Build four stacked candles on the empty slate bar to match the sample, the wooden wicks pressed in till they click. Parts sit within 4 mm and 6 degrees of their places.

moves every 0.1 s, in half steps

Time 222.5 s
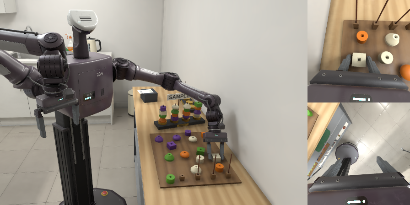C523 R424600420500600500438500422110e349526439 L582673484502582443400500497042e526601573

L497498502500500500460
L497498502500500500490
L497488502500500500490
L497470504500500500490
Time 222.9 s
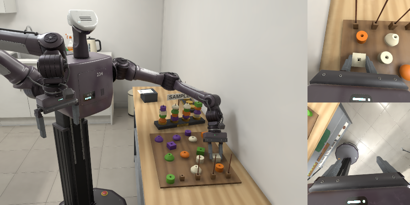C523 R424600420500600500438500422110e349526439 L582672484502582443400500497037e526601573

L496448518500496500500
L494430542500490500500
L491426567500486500500
L487432583498482501500
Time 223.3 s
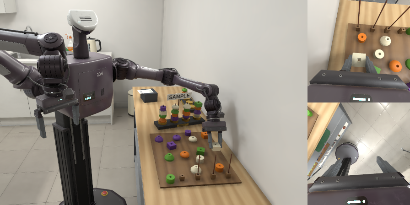C523 R424600420500600500438500422110e349526439 L581658493506582443401500490037e524596585

L487444592498480501500
L487450596500480500500
L487454596500478500500
L486458597500478500500
